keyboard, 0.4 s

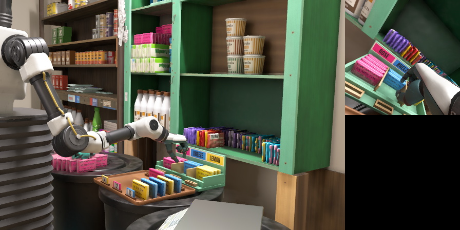R 40 349 1572, 31 93 21, 75 -37 55, 14, tips 15 27 124, 16 67 125, 6 44 71, -10 40 63, -21 39 58. Base. Camera 1087, 0 11 99, 100 -2 0

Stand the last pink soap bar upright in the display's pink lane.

> a70 f9 s51 k3 j4 index -1 0 0 middle 0 0 2 ring 0 0 2
